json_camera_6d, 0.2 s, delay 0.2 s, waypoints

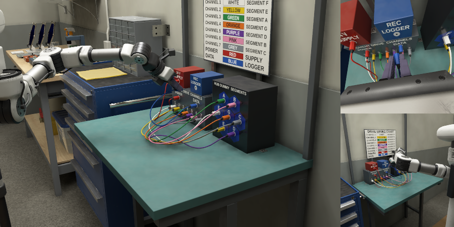R 31 -104 1516, 62 53 58, 54 26 -80, 14. Base. Camera 563, -4 -95 -32
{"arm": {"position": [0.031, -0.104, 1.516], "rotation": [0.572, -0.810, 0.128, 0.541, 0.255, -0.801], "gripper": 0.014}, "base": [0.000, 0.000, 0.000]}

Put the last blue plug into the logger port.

{"arm": {"position": [0.053, -0.103, 1.525], "rotation": [0.595, -0.800, 0.081, 0.473, 0.266, -0.840], "gripper": 0.000}, "base": [0.000, 0.000, 0.000]}
